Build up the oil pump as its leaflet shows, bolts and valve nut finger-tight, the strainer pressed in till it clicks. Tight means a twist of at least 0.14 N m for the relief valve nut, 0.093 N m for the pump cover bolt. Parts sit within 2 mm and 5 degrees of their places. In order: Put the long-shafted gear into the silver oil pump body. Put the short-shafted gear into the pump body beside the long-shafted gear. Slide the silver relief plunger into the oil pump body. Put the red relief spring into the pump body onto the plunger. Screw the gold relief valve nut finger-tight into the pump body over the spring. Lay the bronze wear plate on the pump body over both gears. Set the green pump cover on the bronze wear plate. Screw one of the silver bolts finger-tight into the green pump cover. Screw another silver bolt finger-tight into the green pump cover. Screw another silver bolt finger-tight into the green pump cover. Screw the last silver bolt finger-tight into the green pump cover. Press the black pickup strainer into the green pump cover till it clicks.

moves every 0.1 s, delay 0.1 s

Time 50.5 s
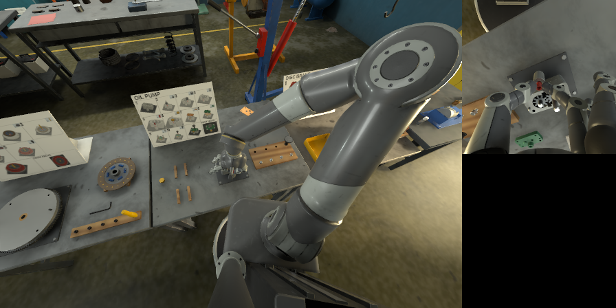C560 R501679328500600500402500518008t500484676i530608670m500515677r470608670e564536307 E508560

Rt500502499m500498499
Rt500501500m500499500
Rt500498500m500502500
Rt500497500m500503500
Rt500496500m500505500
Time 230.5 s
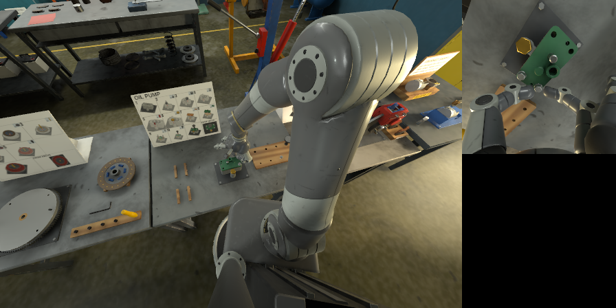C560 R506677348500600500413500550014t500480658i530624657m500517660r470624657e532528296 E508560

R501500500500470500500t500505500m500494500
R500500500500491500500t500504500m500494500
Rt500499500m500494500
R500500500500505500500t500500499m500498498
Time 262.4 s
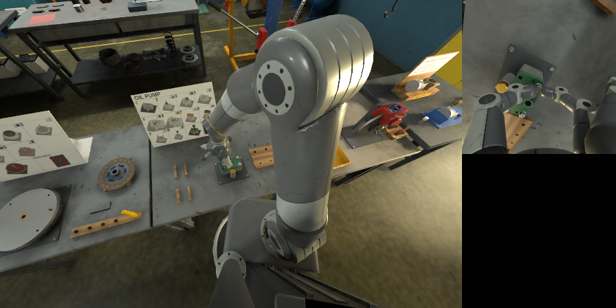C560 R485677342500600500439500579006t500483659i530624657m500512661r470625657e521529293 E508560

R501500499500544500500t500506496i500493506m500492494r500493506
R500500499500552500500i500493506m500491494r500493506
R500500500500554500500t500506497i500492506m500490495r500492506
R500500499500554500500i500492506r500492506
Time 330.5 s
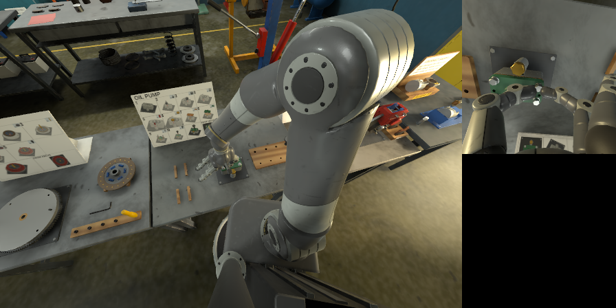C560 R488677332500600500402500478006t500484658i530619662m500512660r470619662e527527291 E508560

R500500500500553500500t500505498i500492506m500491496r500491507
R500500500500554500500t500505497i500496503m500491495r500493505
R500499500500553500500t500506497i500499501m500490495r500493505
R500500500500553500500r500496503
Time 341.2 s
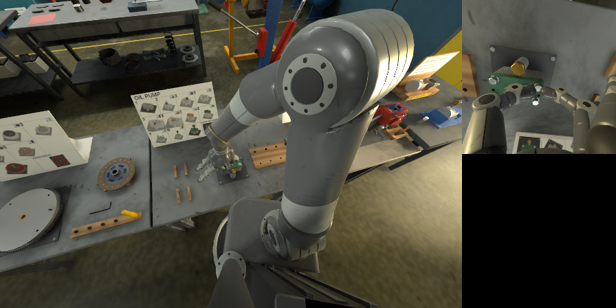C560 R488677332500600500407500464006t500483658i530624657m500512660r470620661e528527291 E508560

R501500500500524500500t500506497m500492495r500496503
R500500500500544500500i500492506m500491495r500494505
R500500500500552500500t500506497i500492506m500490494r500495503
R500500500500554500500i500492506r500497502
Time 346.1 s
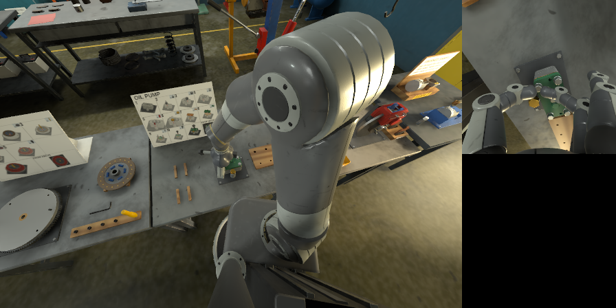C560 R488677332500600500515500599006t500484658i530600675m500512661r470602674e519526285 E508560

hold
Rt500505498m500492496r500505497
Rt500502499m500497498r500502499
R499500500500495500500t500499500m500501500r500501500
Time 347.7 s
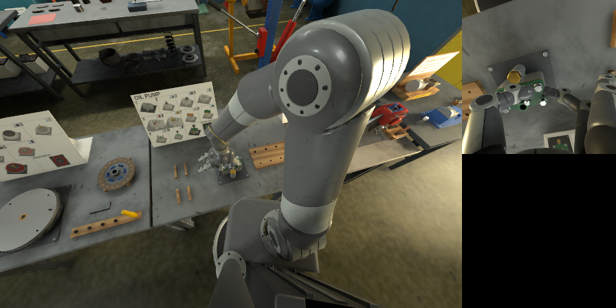C560 R488677332500600500400500503014t500480658i530619662m500517660r470621660e526527290 E508560

R500500500500496500500t500504500i500504496m500496500r500504497
R500500500500477500500t500505500m500495500
R500500500500461500500e503500503
R500500500500471500500t500501500m500495500
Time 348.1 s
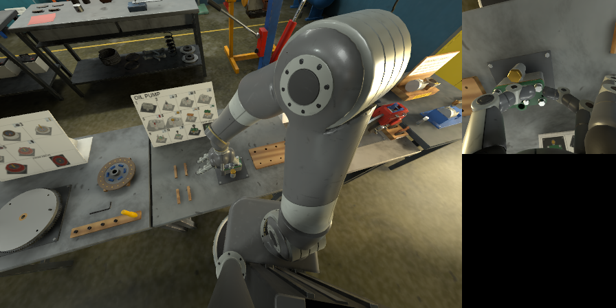C560 R488677332500600500402500480008t500483658i530621660m500514660r470624658e527527291 E508560

Rt500499500m500499500
Rt500501499i500503497m500497498r500498502
R500500500500505500500t500504497i500499501m500494496r500493506
R500500500500524500500t500503499i500495504m500496498
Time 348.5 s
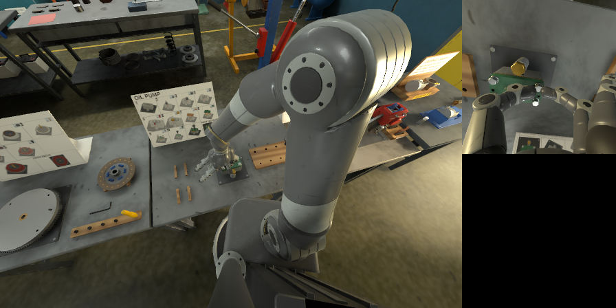C560 R488677332500600500407500464006t500483658i530620661m500512660r470624658e527527291 E508560

R500500500500544500500i500495504m500495498r500492506
R500499500500553500500t500504498i500494505m500494497r500492506
R500500500500554500500i500494505m500493497r500492506
R500500500500553500500t500505497m500492496r500492505
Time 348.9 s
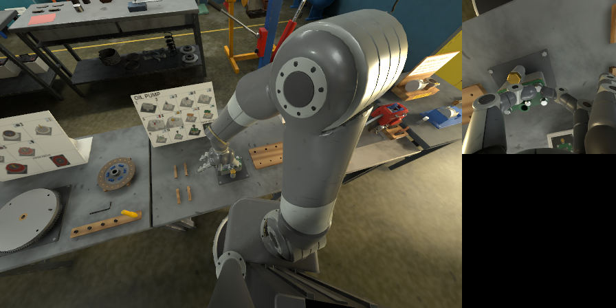C560 R488677332500600500404500529006t500484658i530614666m500512660r470614665e524527289 E508560

R500500500500553500500t500506497i500495503m500491495r500492505
R500500500500554500500i500497502r500492505
R500500500500554500500i500496503r500492505
R500500500500553500500i500495503r500492504
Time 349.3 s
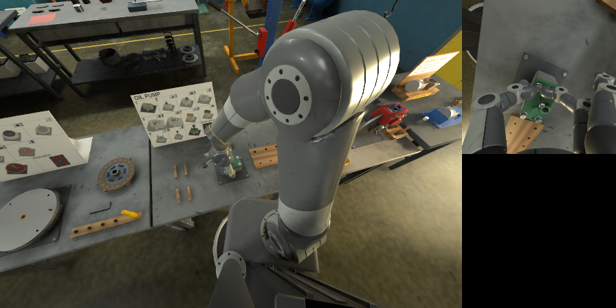C560 R488677332500600500458500591006t500484658i530608670m500512660r470605671e521527287 E508560

R500500500500549500500i500497501
R500500500501530500500t500506496i500501499
Ri500498501r500496502
R499500500500501500500i500495503
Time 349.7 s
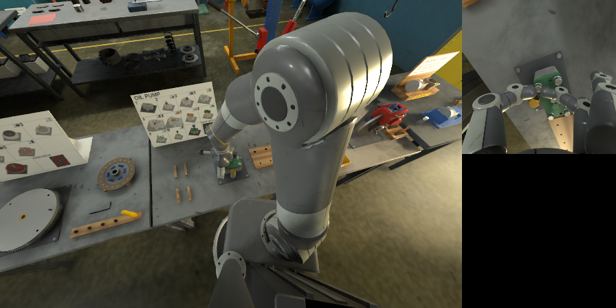C560 R488677332500600500515500599006t500484658i530605671m500512660r470598675e519527285 E508560

Ri500495503
R499500500500499500500t500505497i500498501m500493496r500499500
Rt500502499i500502499m500497499r500501499
R499500500500495500500t500499500i500504498m500501500r500502499
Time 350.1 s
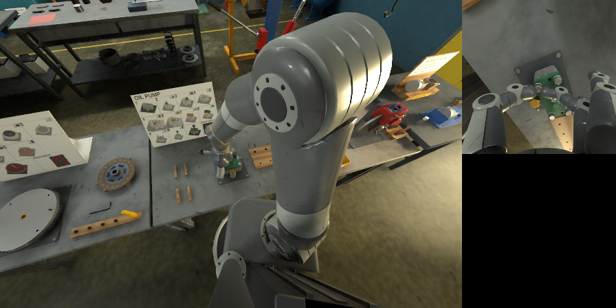C560 R488677332500600500515500599006t500484658i530601674m500512660r470595676e519527286 E508560

R499500500500476500500t500497500i500503498m500502500
R500500500500456500500t500496500m500504500
R500500500500447500500m500504500
R500500500500446500500i500510493r500513493
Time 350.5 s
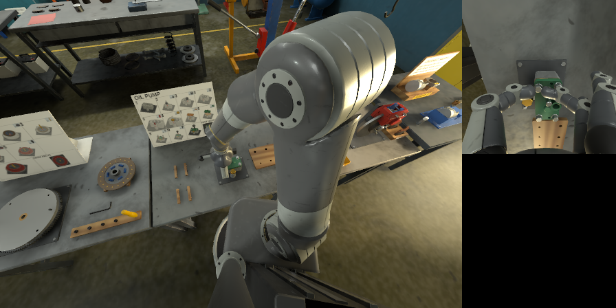C560 R488677332500600500459500591012t500481658i530604672m500516660r470597675e521527287 E508560

R500500500500446500500i500515490m500502500r500519489
R500500500500446500500i500516489r500519488
R500500499500447500500i500512491r500515489
R500500499500451500500i500506494r500511492
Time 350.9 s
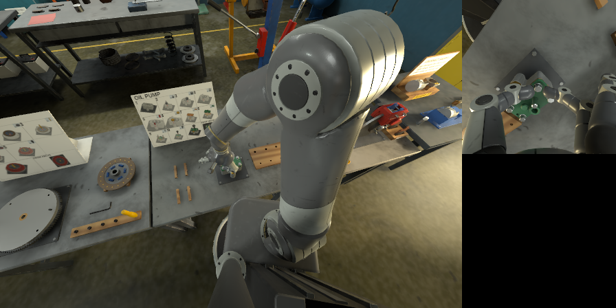C560 R488677332500600500402500521014t500480658i530621660m500517660r470618662e525527290 E508560

R501500500500470500500i500504496
R501500500500490500500i500503497r500504496
Rt500501500
Rr500502498
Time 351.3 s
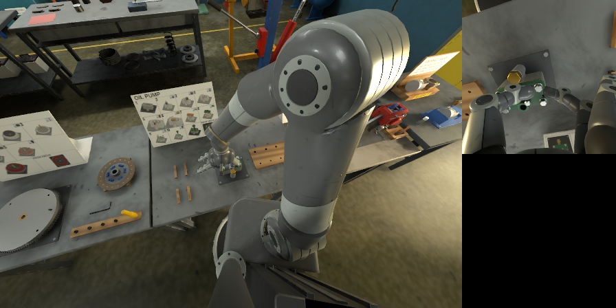C560 R488677332500600500400500503014t500480658i530621660m500517660r470621660e526527291 E508560

R500499500500497500500t500504500m500495500
R500499500500477500500t500505500e500500501
R500500500500461500500m500494500
R500500500500472500500t500504500i500503497m500494500r500503497
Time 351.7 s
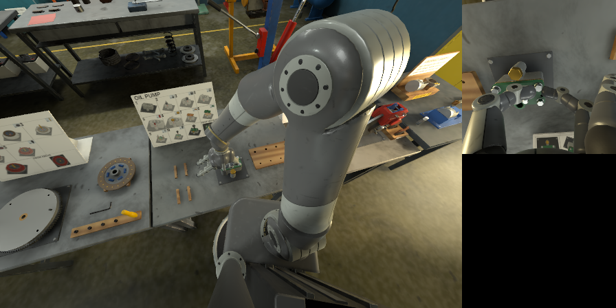C560 R488677332500600500404500471006t500483658i530622660m500513661r470622659e527527291 E508560

R500500500t500499500m500494500
Rt500501499m500497498r500502498
R500501500500504500500t500503497i500500499m500493495r500499500
R501501500500524500500t500506496i500496503m500491493r500496503
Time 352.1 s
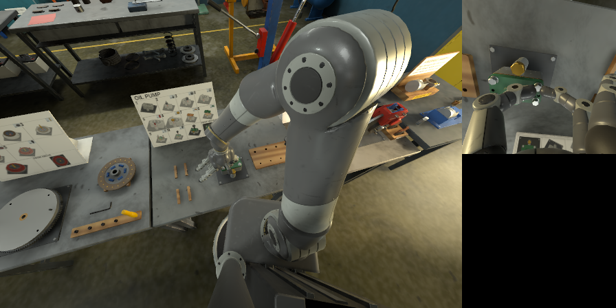C560 R488677332500600500406500466005t500483658i530620661m500512661r470620661e527527291 E508560

R501500500500544500500i500493505r500493505
R500500500500552500500t500506497i500494504m500489494r500494504
R500500500500554500500i500496503r500496503
R500500500500554500500
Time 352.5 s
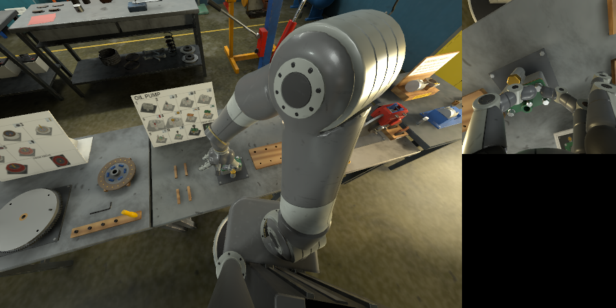C560 R488677332500600500413500549005t500484658i530607671m500512661r470607671e524527289 E508560

R500500500500553500500i500501499r500501499
R500500500500553500500
R500500500500554500500
R500500500500554500500
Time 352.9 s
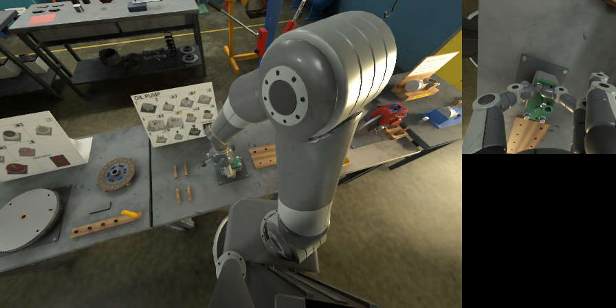C560 R488677332500600500467500595005t500484658i530604673m500512661r470604673e520527287 E508560

R500500500500549500500
R500500500501530500500
R499500500501510500500
hold
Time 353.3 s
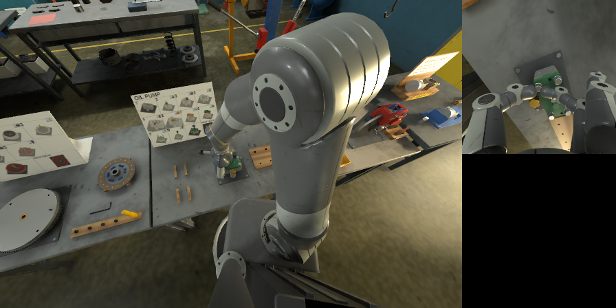C560 R488677332500600500515500599005t500484658i530603673m500512661r470603673e519527286 E508560

hold
Rt500503499i500503498m500494497r500503499
R499500500500495500500t500501500i500501500m500499500r500501500
R499500500500475500500t500498500m500502500
R499500500500455500500t500497500m500503500
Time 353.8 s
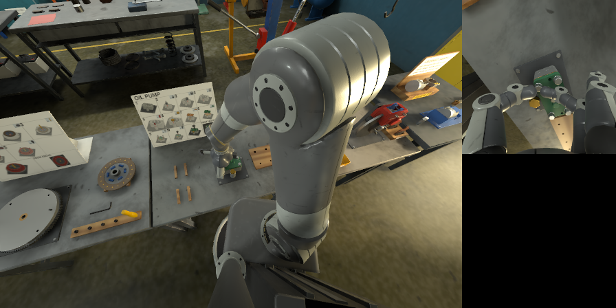C560 R488677332500600500507500600006t500484658i530603674m500512661r470605672e519527286 E508560

R500500500500447500500t500495500m500504500
R500500500500446500500t500497500i500505497m500505500r500505497
R500500500500446500500i500513491r500513491
R500500500500446500500i500516488m500502499r500511493
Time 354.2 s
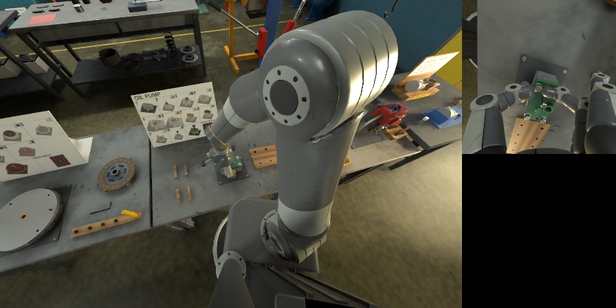C560 R488677332500600500433500574014t500480658i530606672m500517661r470604673e523527289 E508560

R500500499500447500500m500500499r500514490
R500500499500451500500t500501500i500510492r500508494e505501503
R501500500500470500500i500507494r500507494
R500500500500490500500r500507494
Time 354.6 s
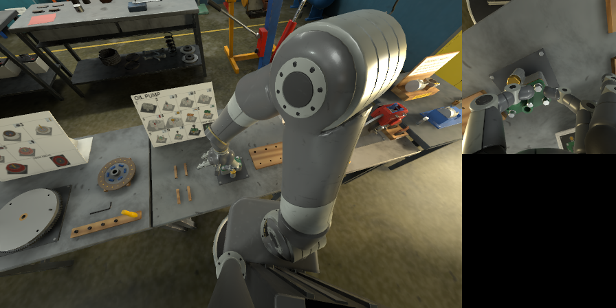C560 R488677332500600500400500507015t500480658i530621660m500518660r470618663e526527290 E508560

hold
R500500500i500503497r500505496
R500500500500497500500t500504500i500503497m500496500r500504497
R500500500500477500500t500505500m500495500
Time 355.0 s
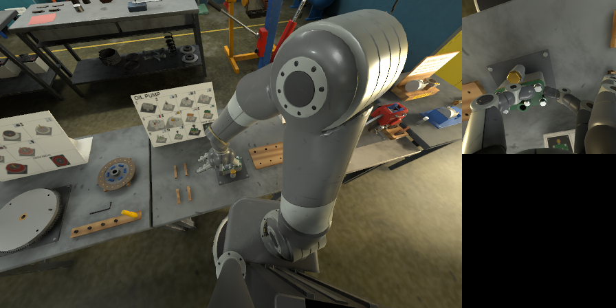C560 R488677332500600500400500503014t500481658i530621660m500518660r470623659e526527290 E508560

R501500500500460500500m500495500
R501499500500472500500t500500499m500495500
R500500500m500495500
Rt500501499i500503497m500496498
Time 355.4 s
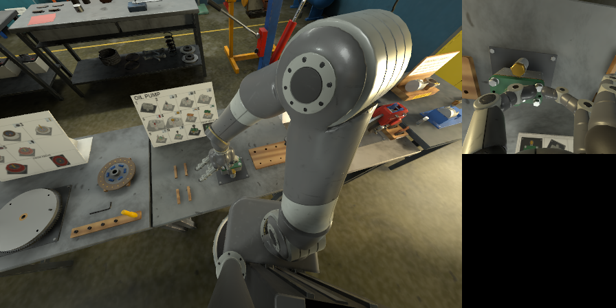C560 R488677332500600500407500464006t500484658i530621661m500513661r470624658e528527291 E508560

R500500500500504500500t500504498i500500499m500494496r500497503
R501500501500523500500t500507497i500496503m500491494r500493506
R500500501500544500500t500505497i500493505m500493495r500490508
R500500500500553500500t500504498i500494504r500491507
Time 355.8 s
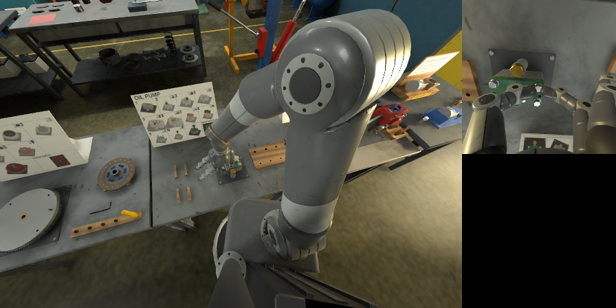C560 R488677332500600500401500488006t500484658i530615665m500513661r470620661e526527290 E508560

R500500500500554500500i500497502m500492495r500492506
R500500500500553500500t500505497i500499500m500491494r500492505
R500500500500553500500r500492505
R500500500500553500500t500507497m500490494r500494504
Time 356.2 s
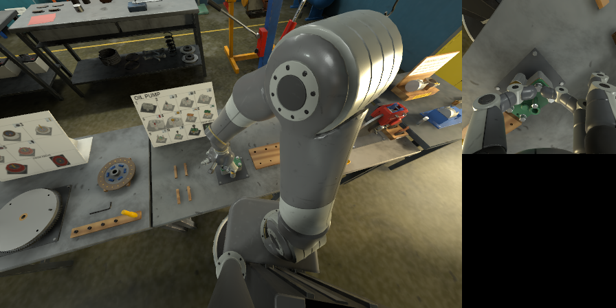C560 R488677332500600500424500565006t500484658i530605672m500513661r470609669e522527288 E508560

R500500500500554500500r500493504
R500500500500554500500
R500500500500549500500r500497502
R500500500500530500500r500497501
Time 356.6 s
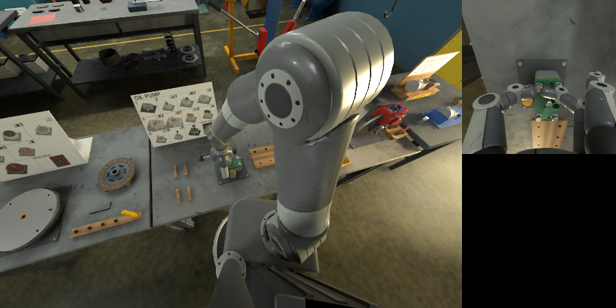C560 R488677332500600500497500600005t500484658i530602674m500513661r470602674e519527286 E508560

hold
hold
R499500500501499500500t500505497m500491495r500497501
Rm500492495r500496502
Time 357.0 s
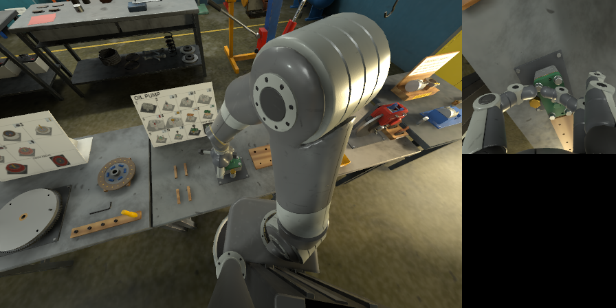C560 R488677332500600500515500599005t500484658i530602674m500513661r470599674e519527286 E508560

Rm500491495r500496502
Rt500504498i500505497m500493496r500498501
Rt500501499i500502499m500497499r500501499
R499500500500495500500t500499500i500501500m500501500r500502499
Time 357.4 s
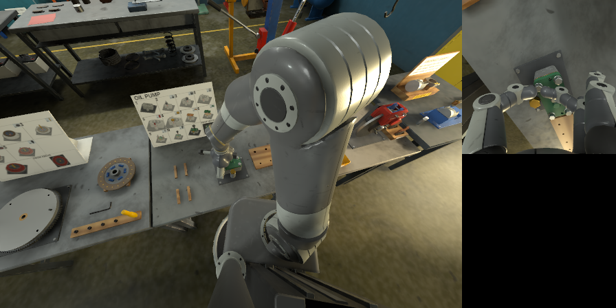C560 R488677332500600500515500599005t500484658i530603674m500513661r470595676e519527286 E508560

R499500500500476500500t500498500m500502500
R500500500500456500500t500496500i500499501m500504500r500502499
R500500500500448500500t500496500i500499501m500504500
R500500500500446500500i500510493m500504500r500513492
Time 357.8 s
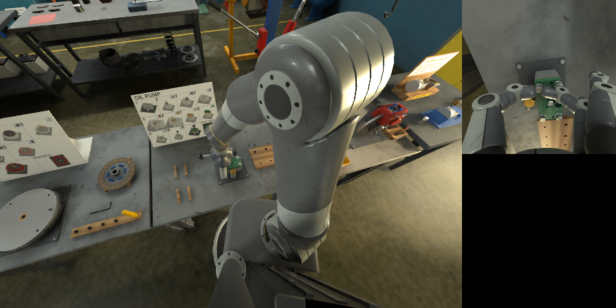C560 R488677332500600500469500595010t500482658i530603673m500515661r470598675e521527287 E508560

R500500500500446500500t500499500i500513491m500502499r500519489
R500500500500447500500i500512492r500520488
R500500500500447500500i500514489r500515489
R501500500500450500500i500508494r500508493e505501503
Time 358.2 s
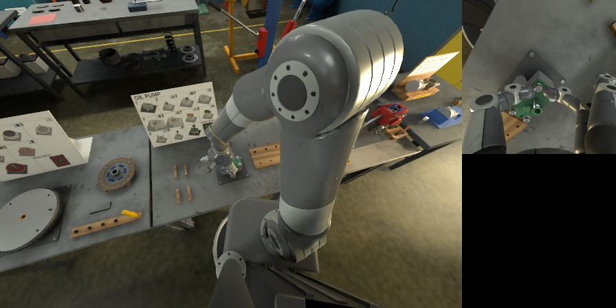C560 R488677332500600500409500541014t500480658i530615665m500518660r470618663e525527290 E508560

R501500500500469500500i500508493r500505496
Rr500503497
Rr500505496
Ri500502498r500503497
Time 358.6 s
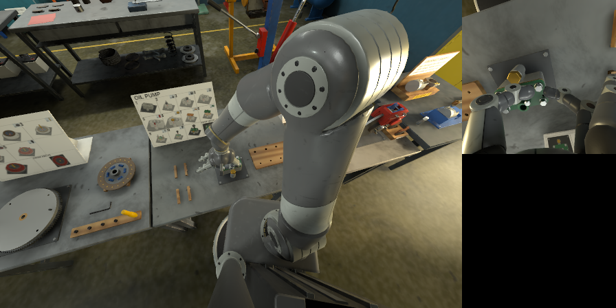C560 R488677332500600500400500504015t500480658i530623658m500518660r470621660e526527290 E508560

R500500499500496499500t500504500m500496500
R500500499500477499500t500505500m500495500
R500500500500461500500t500505500m500495500r500501499
R501500500500471500500t500504500m500495500
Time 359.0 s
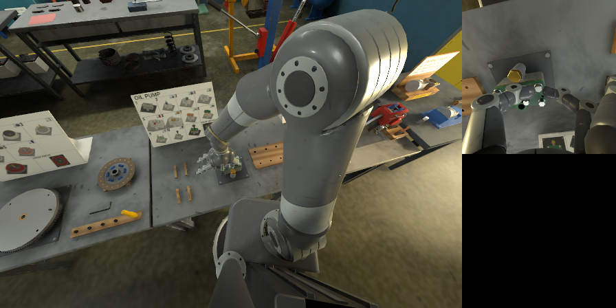C560 R488677332500600500402500480008t500483658i530624657m500514660r470624657e527527291 E508560

R500500500t500499500m500495500
Rt500500499m500497498
R500500500499505500500t500502497i500495504m500494496r500495504
R500500500499524500500t500505496i500493506m500492494r500493506
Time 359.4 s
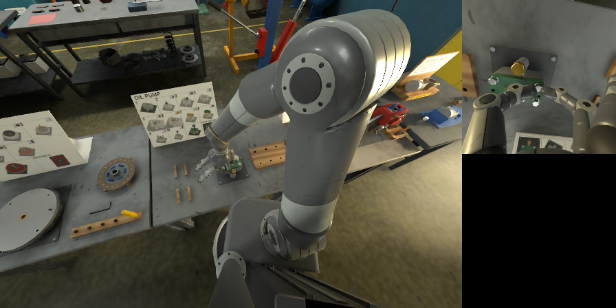C560 R488677332500600500407500464006t500483658i530624657m500512661r470624657e527527292 E508560

R500500500500544500500t500505497i500493506m500493495r500493506
R500500500501553500500i500492506m500492495r500492506
R500499500500554500500i500492506m500491495r500492506
R500499500500553500500t500506497i500492506m500490495r500492506
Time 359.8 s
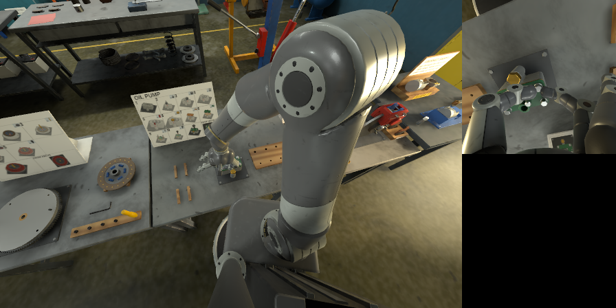C560 R488677332500600500404500529006t500484658i530616664m500512660r470616664e524527289 E508560

R500500500500553500500i500492505r500492505
R501500500501553500500i500492505r500492505
R501500500500554500500i500492505r500492505
R500500500500553500500i500492505r500492505
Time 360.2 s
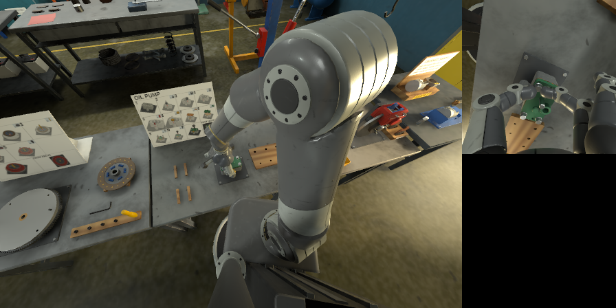C560 R488677332500600500458500591006t500484658i530606671m500512660r470606670e521527287 E508560

R500500500500549500500i500492504r500492504
R500500500501530500500i500495502r500495502
R500500500501510500500
Ri500497501m500490494r500496501
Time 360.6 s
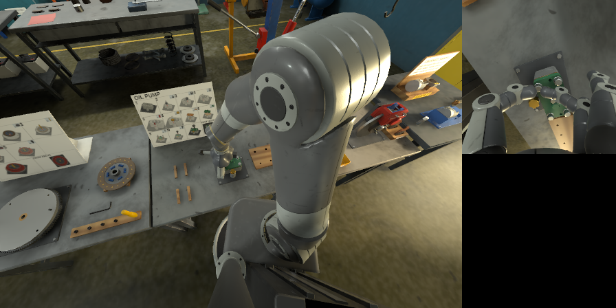C560 R488677332500600500515500599006t500484658i530598675m500512660r470598675e519527286 E508560

Rt500505498i500496501m500493496
Rt500503499i500498501m500496498r500498501
R499500500500499500500t500501499i500501500m500498499r500502500
R499500500500495500500t500499500i500503499m500501500r500503499
R500500500500476500500t500497500m500502500
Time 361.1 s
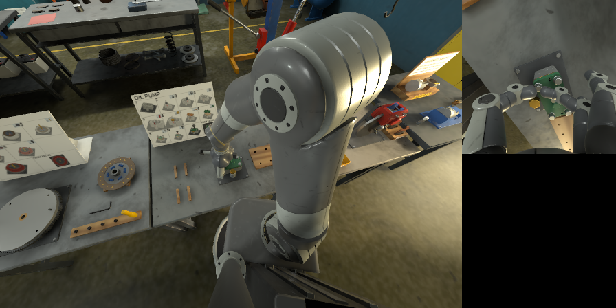C560 R488677332500600500514500599006t500484658i530596676m500513660r470596676e519527286 E508560

R500500500500456500500t500496500m500504500
R500500500500448500500i500504498m500505500r500504498
R500500500500446500500t500498500i500515492r500515492
R500500499500446500500i500517490m500502500r500519488
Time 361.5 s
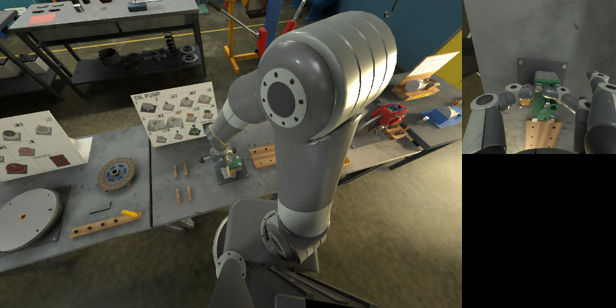C560 R488677332500600500449500586013t500480658i530599674m500517660r470599674e522527288 E508560

R500500500500447500500i500516490r500518488
R500500500500447500500i500513490r500514489
R500500500500450499500i500511491r500510493
R500500499500470499500r500506495
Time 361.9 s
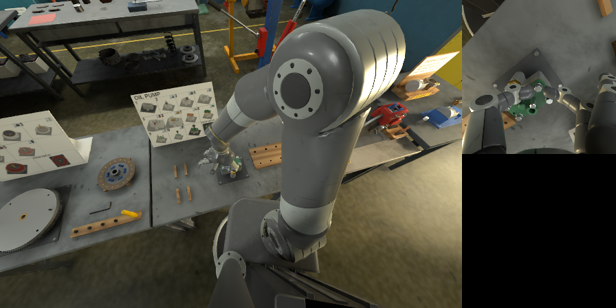C560 R488677332500600500402500521015t500480658i530618662m500518661r470620661e526527290 E508560

R500500500499491500500t500501500
Ri500502498
Rr500501499
R500500499500497500500t500504500m500495500
